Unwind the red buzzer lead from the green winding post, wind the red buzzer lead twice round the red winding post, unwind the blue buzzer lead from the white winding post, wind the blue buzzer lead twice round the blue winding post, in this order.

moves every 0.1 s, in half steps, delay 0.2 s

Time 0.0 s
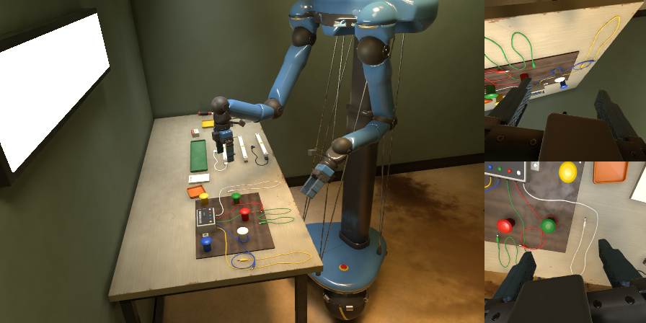C527 R471680609500600500453500588094e528646660 L550698553434566463510459409094e648657628

hold
B500502499
B500507498
B499513495
B499520493
B499527491
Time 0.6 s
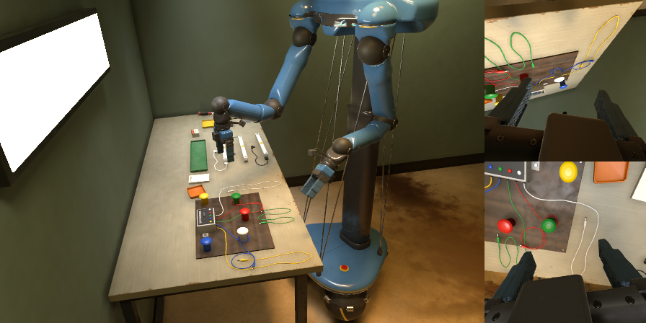C527 R472680609500600500453500589094e528646659 L551698552434566463509459409094e648657627

B499533488
B499538486
B499543485
B499547483
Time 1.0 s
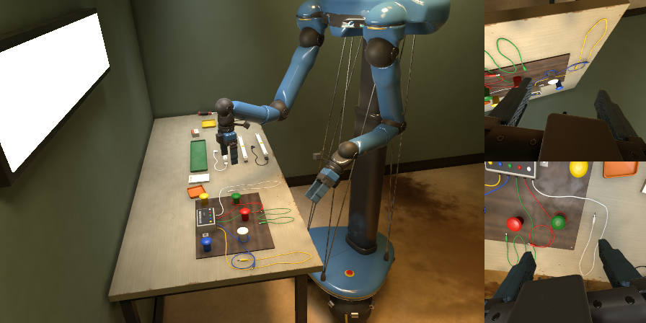C527 R477679602500600500456500590094e534646652 L554698543433566466506459409094e653657616

B499550482
B499553481
B499555480
B499557480
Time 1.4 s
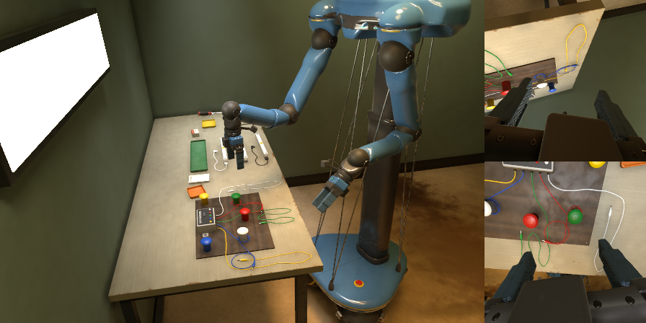C527 R484680590500600500461500592094e543646638 L558698527431566469502459409094e661657596

B498557480
B498557480
B499555480
B499553481
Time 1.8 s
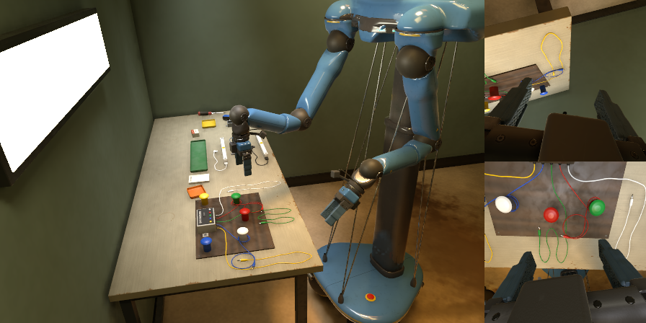C527 R492680576500600500467500594094e554646620 L562698508430566474496459409094e669657572

B499551482
B499548483
B499543484
B499538486
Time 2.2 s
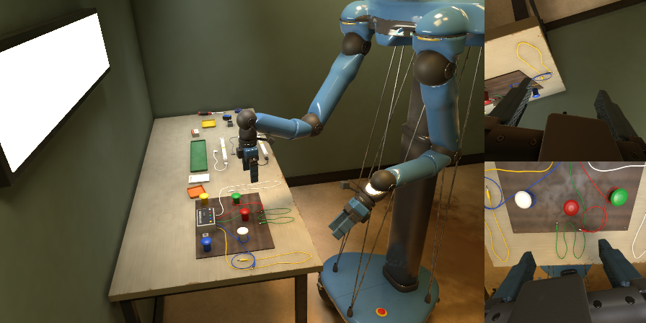C527 R499679563500600500473500596094e563646603 L564698491428566478491459409094e675657548

B499533488
B499527490
B499520493
B499514495
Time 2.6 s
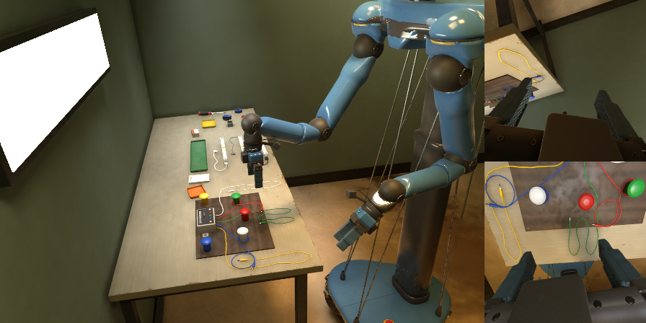C527 R503679553500600500477500597094e569646590 L565698479427566481487459410094e678657530

B500507497
hold
hold
hold
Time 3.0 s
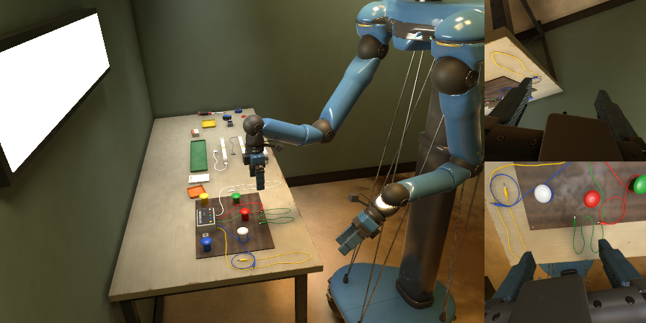C527 R504679550500600500478500598094e572646585 L566698475427566482486459410094e679657523

hold
hold
hold
hold
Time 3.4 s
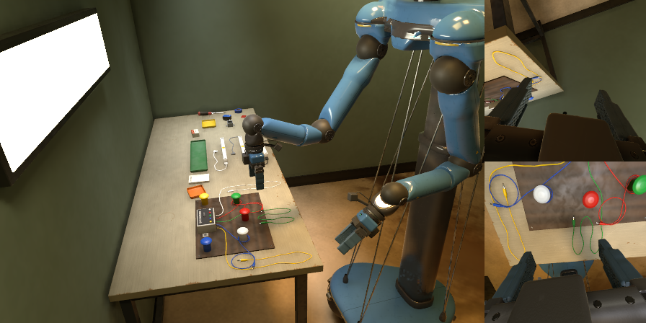C527 R504680551500600500478500598094e571646585 L565698476427566482486459410094e679657523

hold
hold
R499504506496492511497 L508494490488504492500
R499510516494480522487 L517486476475508481500
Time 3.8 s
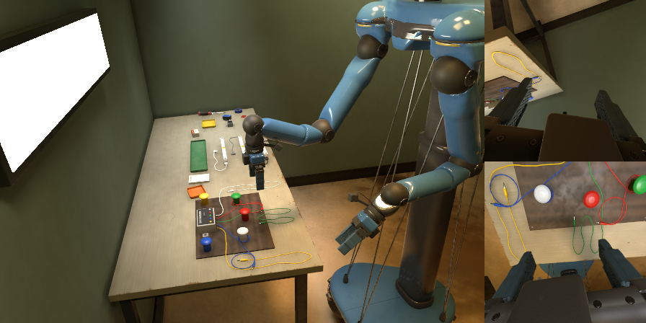C527 R504680551500600500478500598094e571646585 L565698475427566482486459410094e679657523

R505520534499462523500 L529478463468514466500
R510528549506446519476 L538474455466522454500
R510534559514440516500 L541472450468528447500
R511536561517438515476 L542470448471532443500
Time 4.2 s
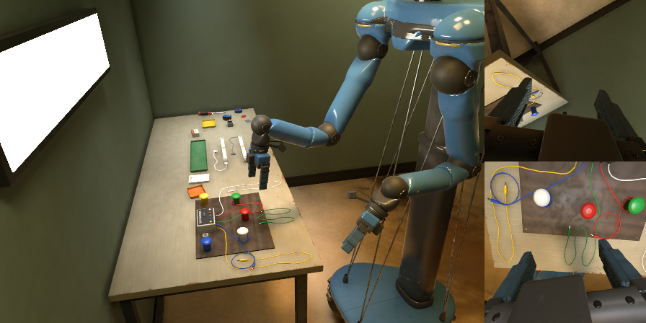C527 R505683556486599497457497590092e578652589 L570695469438574474469447421094e677658522

R510536559518436517500 L544466446476538444500
R510532557517436521491 L547462443483544446500
R510530555516440525500 L550458438486550454500
R509528551516446525495 L552454436488556462500
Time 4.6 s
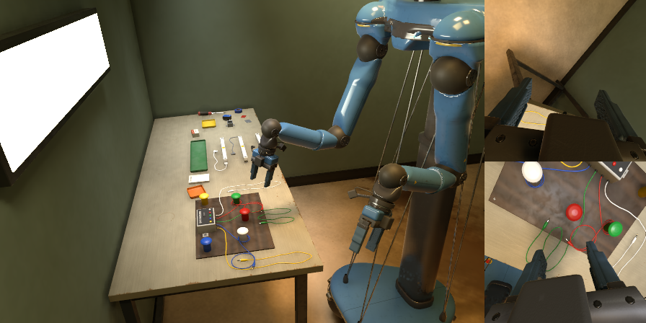C527 R507691569475597500422480559054e590659597 L579688458464588470430453446094e665663518

R509522541516458519500 L549454434487560470500
R506516529513470514500 L544456438485558477500
R501508514508484507500 L530466451483542485500
R501504504 L517478466482526494500
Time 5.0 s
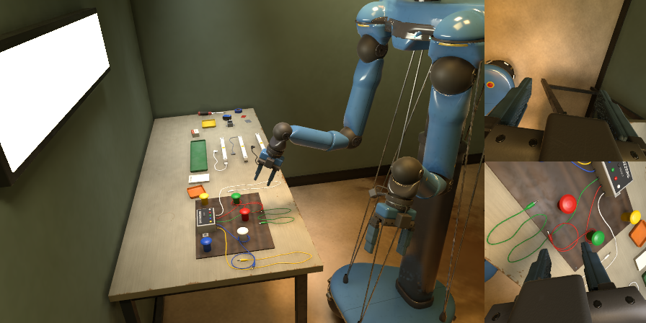C527 R509696579460592499411461524047e604664605 L590678444475593473405471486094e651665511

L508488482487512497500
R500500500500500500500
hold
hold
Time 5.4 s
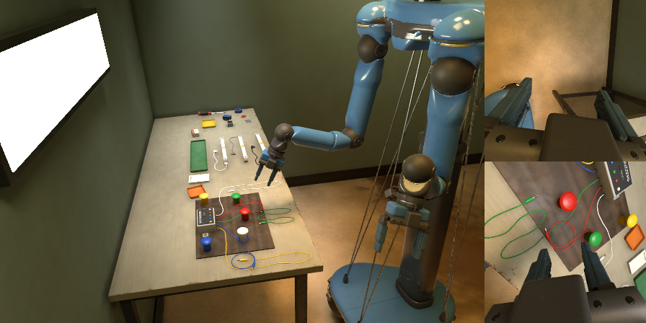C527 R509697580458591499411459519047e607664606 L593674438475591467403475505094e648665509

hold
R500508500e500510500 L500510500e500510502
R500524500e500526500 L500524500e500526502
R502540500e502538500 L500538500e502538502
R500550500e502542502 L500548500e506540507
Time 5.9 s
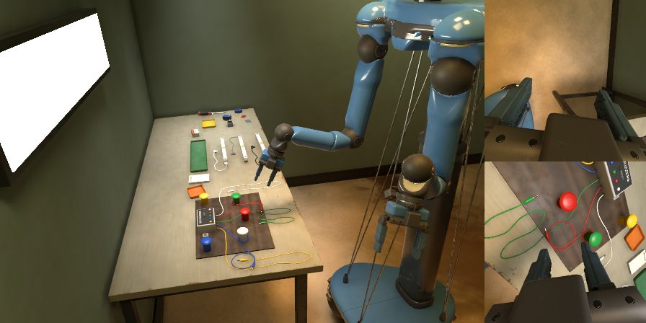C527 R509698580458591499411459519047e607665606 L593675438475591467403475505094e648666509

R500550500e502540502 L500550500e506540507
R500542502e502540502 L500544500e503540503
R500536500e500540500 L500536500e500540500
R500536500e500540500 L500536500e500540500
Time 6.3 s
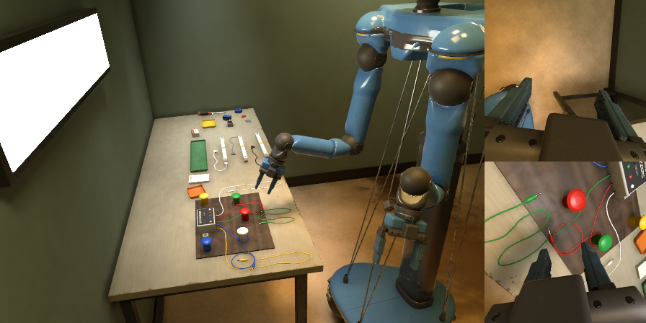C527 R509708580458591499411459519047e607674606 L593685438475591467403475505094e649675510

R500532500e500540500 L500532500e497540497
R500518500e498532498 L500518500e494534493
hold
hold
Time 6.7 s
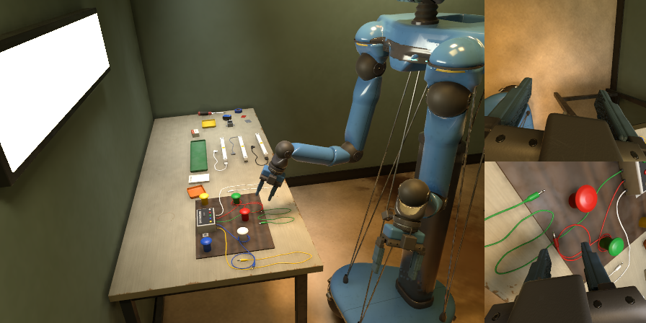C527 R509716580458591499411459519047e607682606 L593693438475591467403475505094e649683510

hold
hold
R500504500500500500473
R500520500
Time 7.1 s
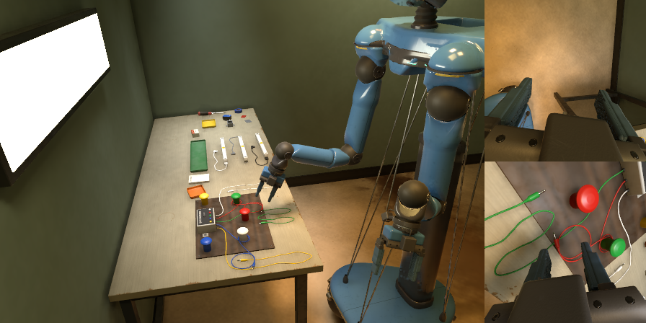C527 R509717580458591499411459519047e607684606 L593694438475591467403475505094e648685509

R500536498500502500500
R500542498
R498544498
R496542499500502500500
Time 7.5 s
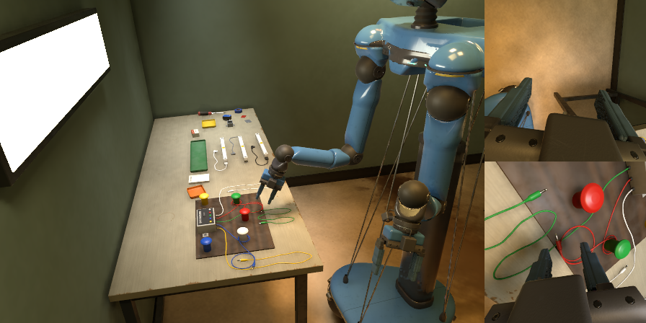C527 R509721580458591499411459520037e607684606 L593694438475591467403475505094e648685509

R494536501
R492528502
R492522502500500500481
R496512501
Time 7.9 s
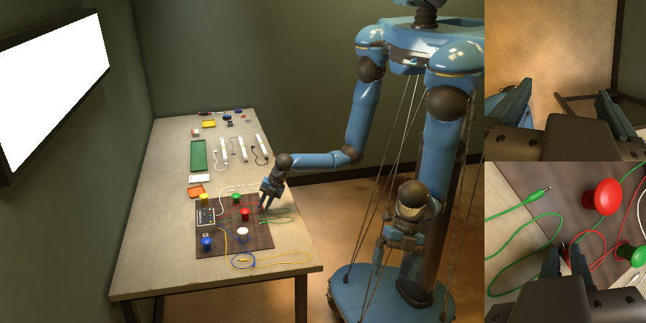C527 R508730580458591500411459521020e608684606 L593694438475591467403475505094e648685509

R498504500
hold
hold
L498500500
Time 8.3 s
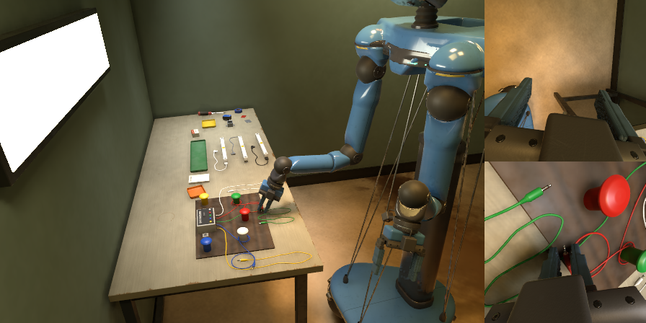C527 R507733580459591499411460521014e607684606 L593694438475591467403475505094e648685509

R496500501
R496484501498504502500
R496468499494512501500
R497462497485528499500
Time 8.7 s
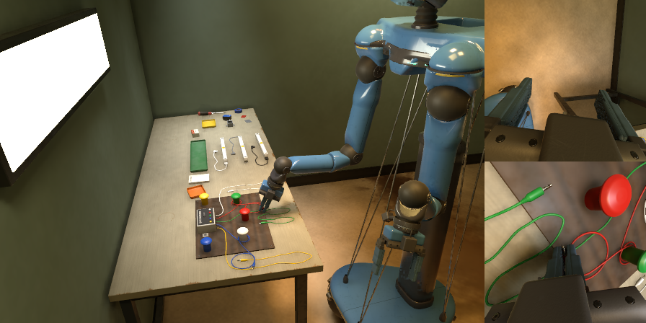C527 R507733580459591500411460521008e607684606 L593694438475591467403475505094e648685509

R497464495479542498500
R497472497480540500500
R497480497485530499500
R500488500491516498500
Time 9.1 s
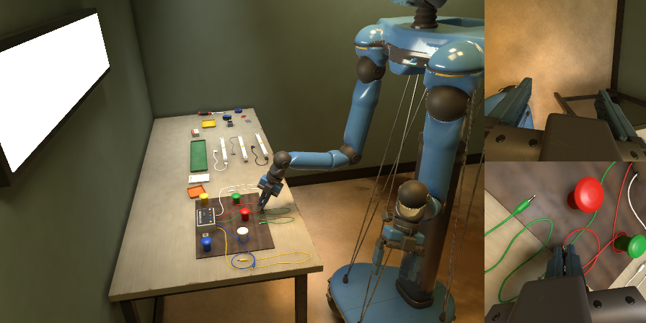C527 R506725580458591499417463542008e606684605 L593694438475591467403475505094e648685509

R500496500
hold
R500500500
R500498500500504500500
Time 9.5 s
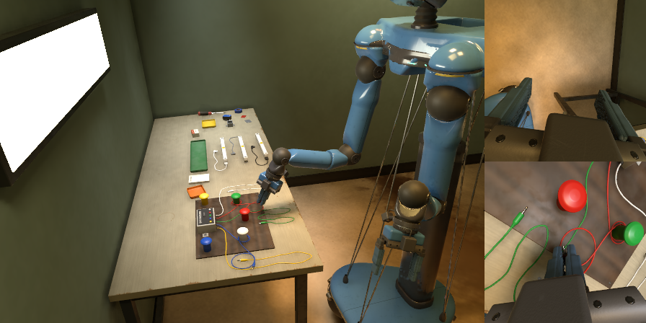C527 R506723579459591498424467556008e605684605 L593694438475591467403475505094e648685509

R500490500492518500500
R500480498484532499500
R502472498477548499500
R505468497473558498500
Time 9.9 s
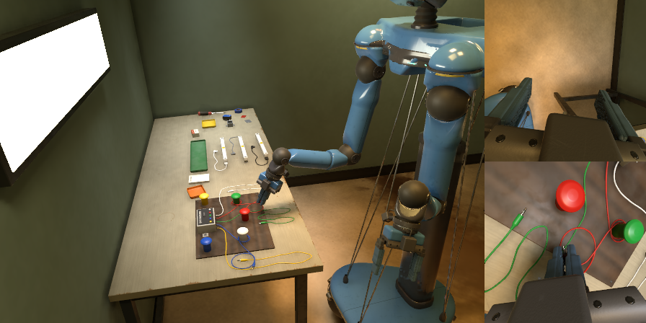C527 R506722579459591498428468561008e605684605 L593694438475591467403475505094e648685509

R509468496469564496500
R513470495467566497500
R517476494468566494500
R520482496468566494500
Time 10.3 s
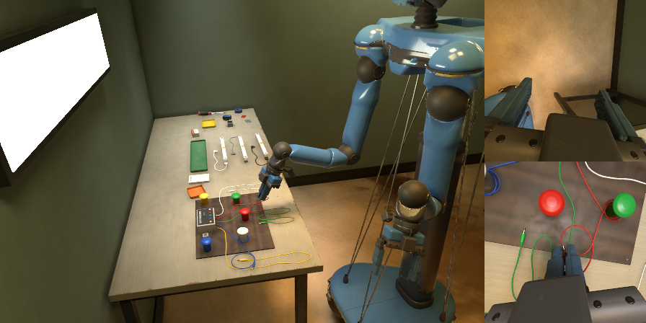C527 R507715578459591497460485590008e604684605 L593694438475591467403475505094e648685509

R523484493468566494500
R527486492468566494500
R531490491468566494500
R534494489468566494500
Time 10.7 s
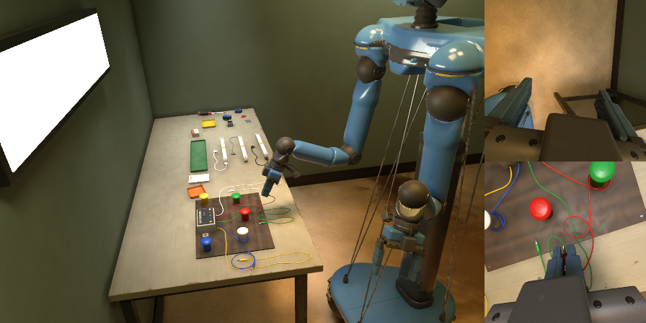C527 R511711577460591495509509599008e606684605 L593694438475591467403475505094e648685509

R536496488468568494500
R538496486468568494500
R541500483470566492500
R543502481470566492500
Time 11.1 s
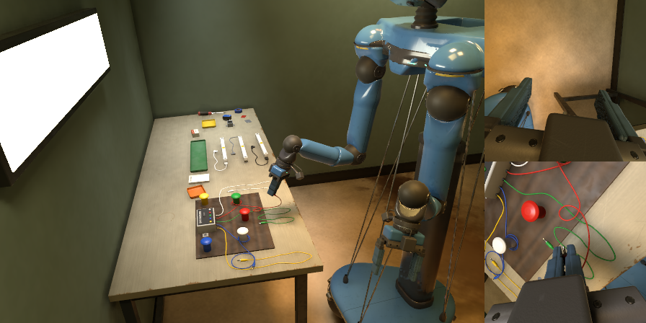C527 R519709575460591493557530577008e611685606 L593694438475591467403475505094e648685509

R544502478468566493500
R548502474468566493500
R550502467470568492500
R553502462469568490500
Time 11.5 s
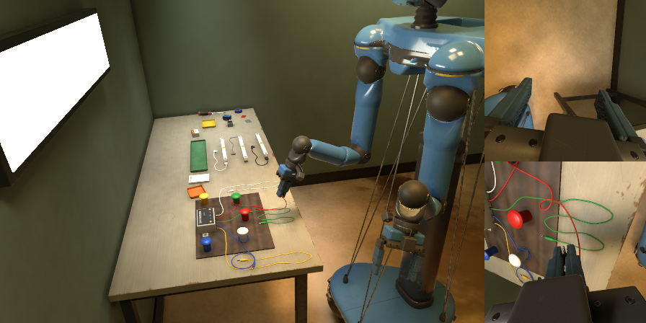C527 R528709570461592492586540531008e617685609 L593694438475591467403475505094e648685509

R559502453471564490500
R564500444474558491500
R564498437478542492500
R564498433486522493500
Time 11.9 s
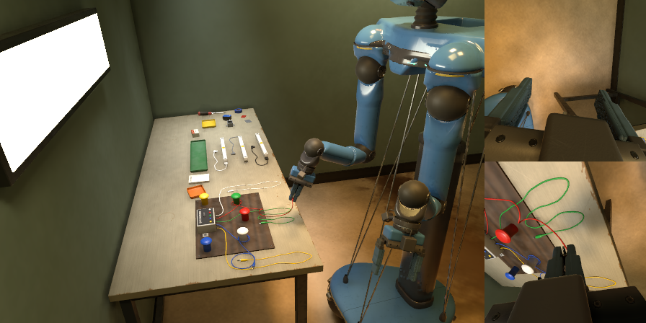C527 R540710561462592491591535476008e622685611 L593694438475591467403475505094e648685509

R560498436
R553496440500494498500
R544496448500490498500
R538498455502490498500
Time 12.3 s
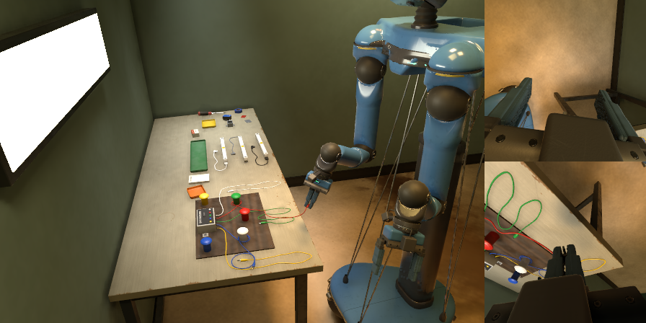C527 R554709547463592489584528454008e622685611 L593694438475591467403475505094e648685509

R533498462502490500500
R529498465502490500500
R526500470502490500500
R521498475502492500500
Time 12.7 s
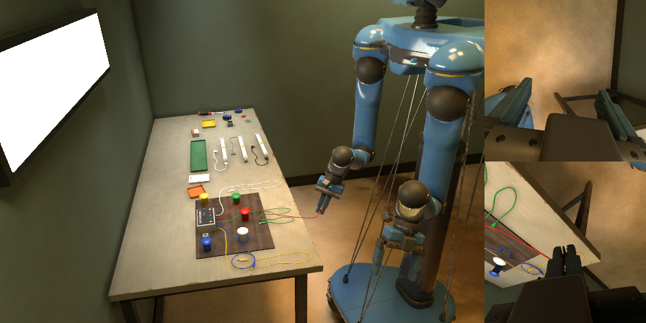C527 R562709537464593487588528461008e620685608 L593694438475591467403475505094e648685509

R513498485
R505500493500498498500
hold
hold
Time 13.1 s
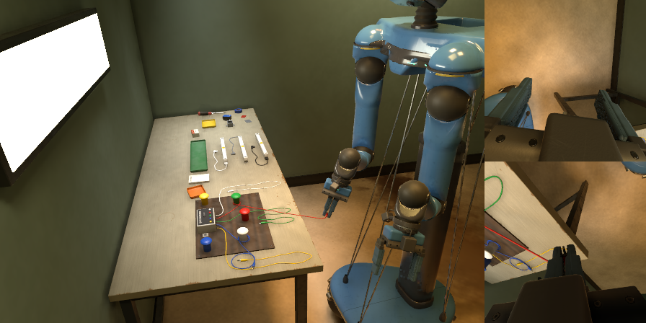C527 R567709531465593487590529466008e619685606 L593694438475591467403475505094e648685509

R500498502
hold
R500500500
hold
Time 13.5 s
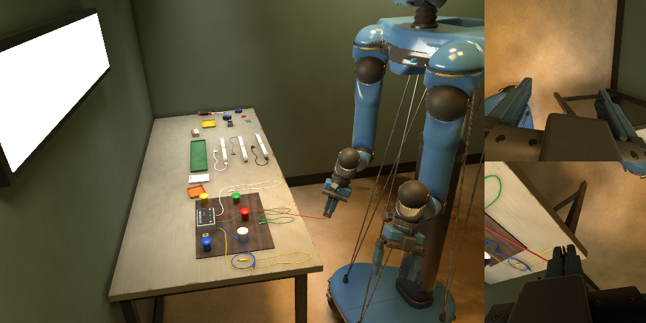C527 R567709531466593486590528467008e619685605 L593694438475591467403475505094e648685509

hold
R489476504499496506500
R476450511496490511500
R463428516495484513500
R453414520495482517500
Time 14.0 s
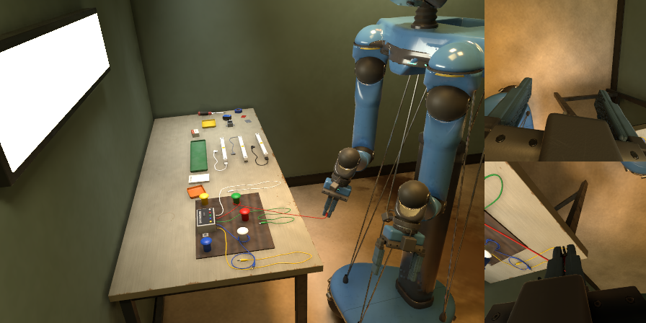C527 R566707532465592486590529468008e619685605 L593694438475591467403475505094e648685509

R445408520494482520500
R439408521494482522500
R433410520496484521500
R429414521496486521500
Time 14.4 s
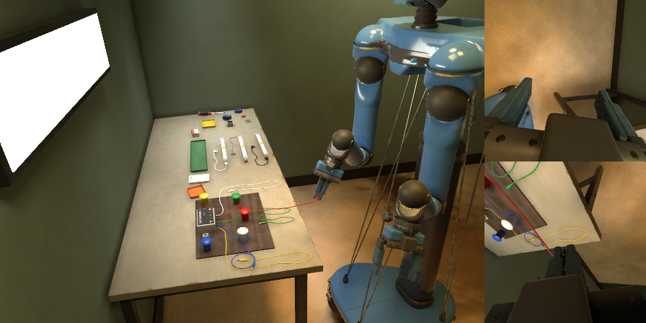C527 R556689536456587476589539478008e617685604 L593694438475591467403475505094e648685509

R423420521496486521500
R419426523498488521500
R416428526498490519500
R414432528497490517500
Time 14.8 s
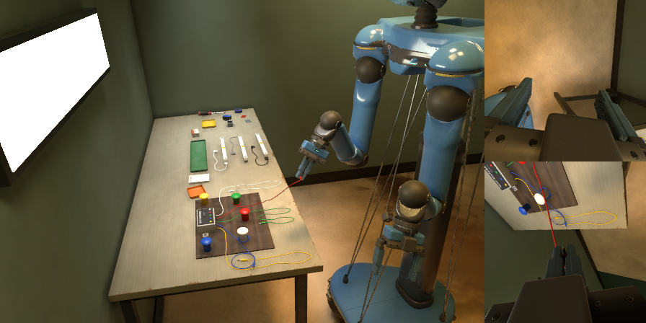C527 R540670541446578468584553487008e609684598 L593694438475591467403475505094e648685509

R415436532499492516500
R416438538499494515500
R415442545499494513500
R416446548500494510500
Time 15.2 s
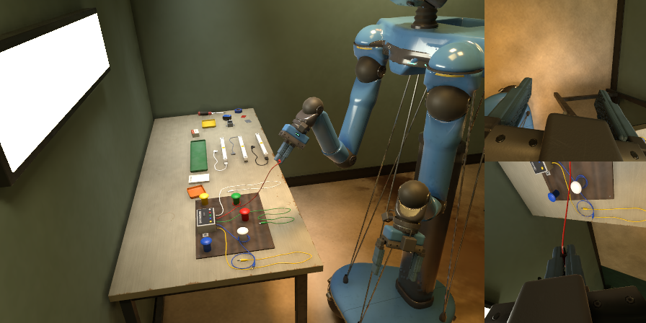C527 R522655547439570463577563493008e595680593 L593694438475591467403475505094e648685509

R417452552502494508500
R416458557501494506500
R414466559503494505500
R413474561505494503500
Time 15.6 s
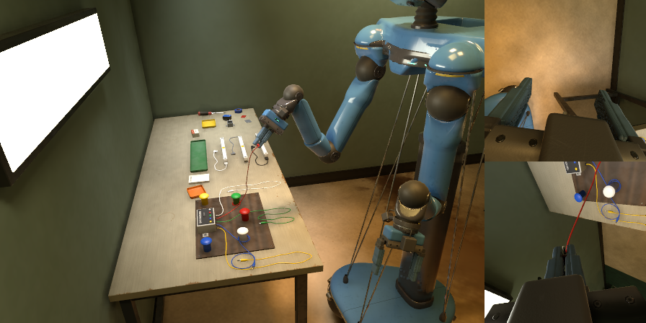C527 R503643558436566460573569497008e578673595 L593694438475591467403475505094e648685509

R413482561504494501500
R411488564504496501500
R414490565504496501500
R416490567504496501500
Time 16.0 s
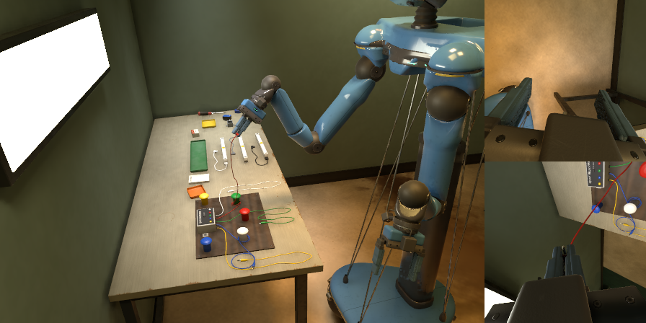C527 R484637572437566459571570503008e564665603 L593694438475591467403475505094e648685509

R419484572503496503500
R426480577501496504500
R440474582501496504500
R456468589499496506500
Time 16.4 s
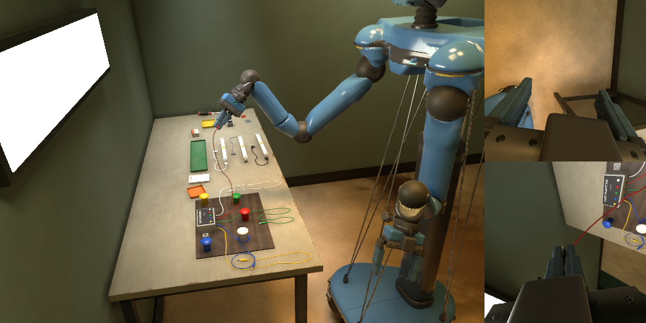C527 R465634587438566458571570507008e554656611 L593694438475591467403475505094e648685509

R482466596498496509500
R509466598496496509500
R538466590494494509500
R563466577492494510500
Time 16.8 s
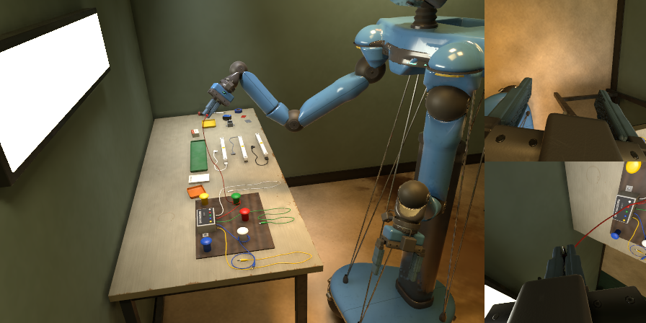C527 R456628607437564455567573510008e548647624 L593694438475591467403475505094e648685509

R584468550492494512500
R595468523492494512500
R598468491492494510500
R595468464490492510500
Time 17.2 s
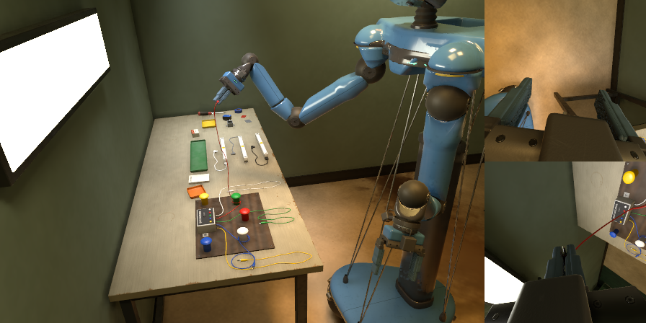C527 R469621624434555450560579508008e554651636 L593694438475591467403475505094e648685509

R580468436490492510500
R561466413491494508500
R534466399495494505500
R506468394497492503500
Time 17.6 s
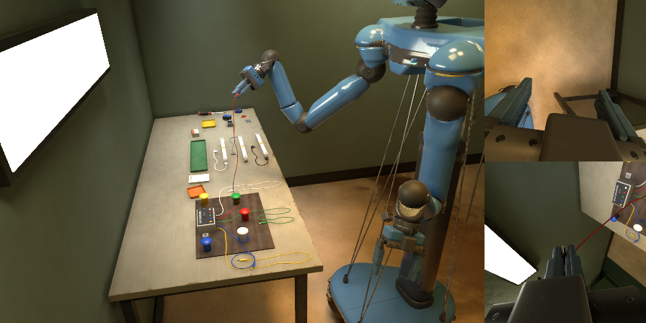C527 R488613617431546444553585505008e562658636 L593694438475591467403475505094e648685509

R476468399500492500500
R452468410504494499500
R430468431507494496500
R414468453507494496500
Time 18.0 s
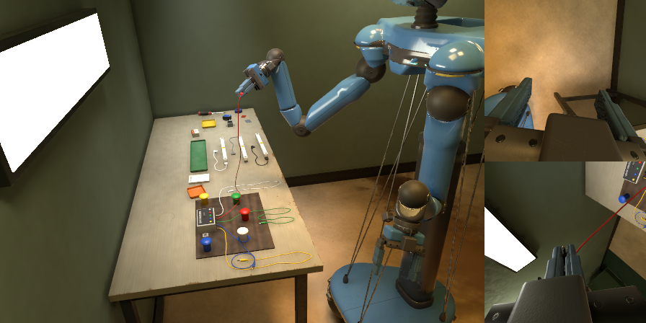C527 R490606595433543439550586506008e556656625 L593694438475591467403475505094e648685509

R404468482507494496500
R402466509507494496500
R410466538508494498500
R421466562504494501500
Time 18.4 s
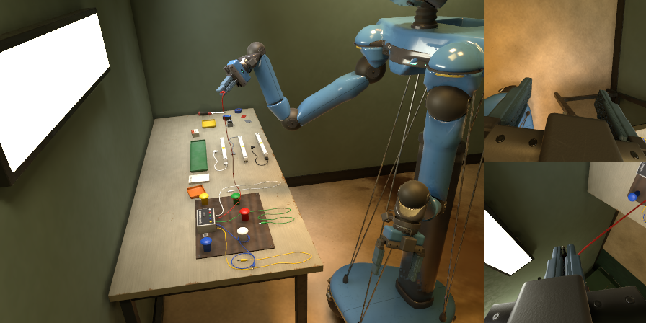C527 R472599585438549439553584514008e544642618 L593694438475591467403475505094e648685509

R442466584500494502500
R463466598498494502500
R495466603497494505500
R525466599495494507500
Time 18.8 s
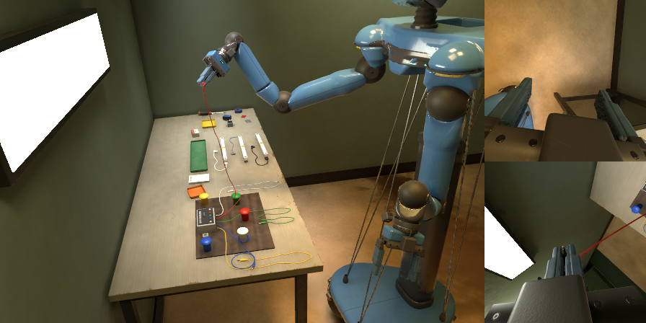C527 R455592597442552437552583520008e537625626 L593694438475591467403475505094e648685509

R552466583491492508500
R575464564490492508500
R592466538490492508500
R600466509489490506500
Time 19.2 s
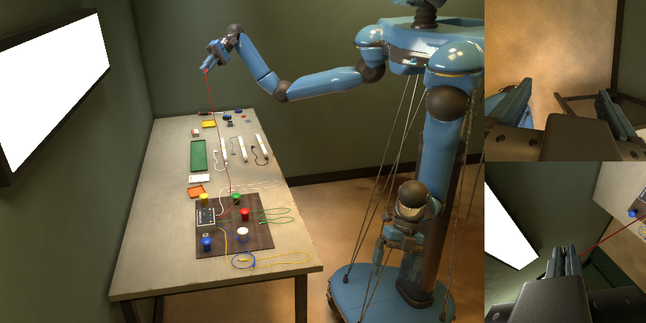C527 R460585618443546432547586519008e539620641 L593694438475591467403475505094e648685509

R599468475489488504500
R593468448491488504500
R586466433491490504500
R580464426492490502500
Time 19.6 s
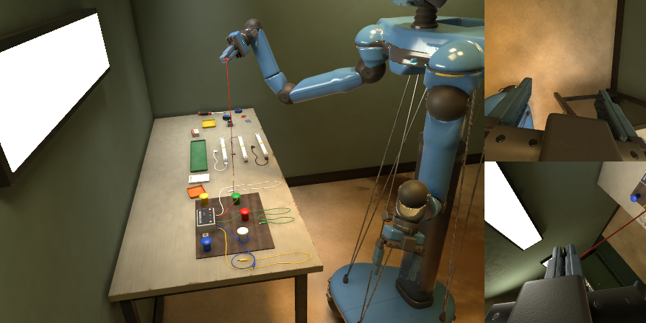C527 R480577620445537425541590515008e545627648 L593694438475591467403475505094e648685509

R578462422492488500500
R575460421492488500500
R570460416494488499500
R565462411494488499500
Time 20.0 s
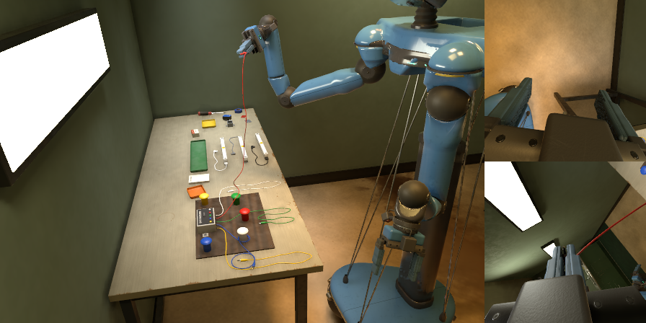C527 R498570605450532419538592512008e544629645 L593694438475591467403475505094e648685509

R553466405493488497500
R544468399493488497500
R533474395495488497500
R524478393496490499500
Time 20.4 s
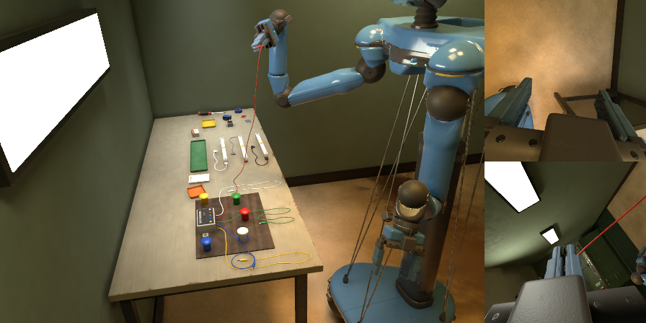C527 R512562585457528414538592511008e539625635 L593694438475591467403475505094e648685509

R518484390496490499500
R514490391496492499500
R508498392498494500500
R503506391498496500500
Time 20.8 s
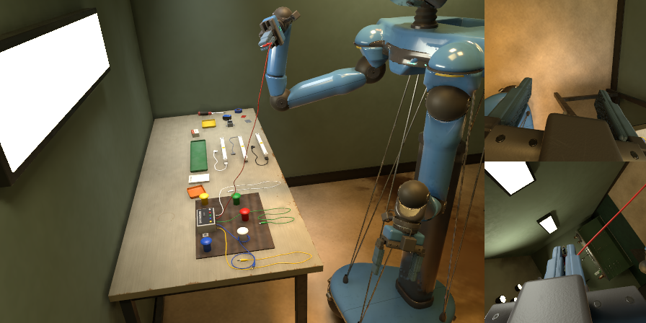C527 R517557561465526410538592511008e535621614 L593694438475591467403475505094e648685509

R501514391500496498500
R500524396504496499500
R500536404508498498500
R502544414507500496500
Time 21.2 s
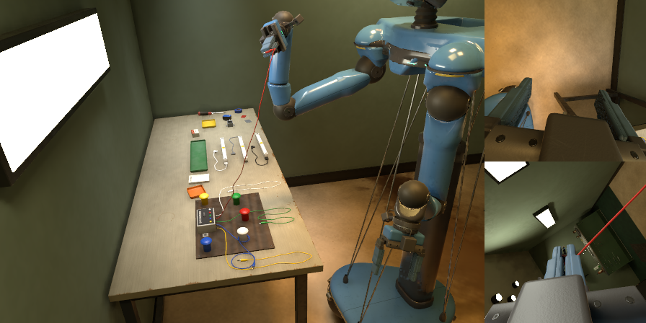C527 R518558537469525408539591512008e537623591 L593694438475591467403476505094e648685509

R503544436507500496500
R503536458506500499500
R502520481
hold
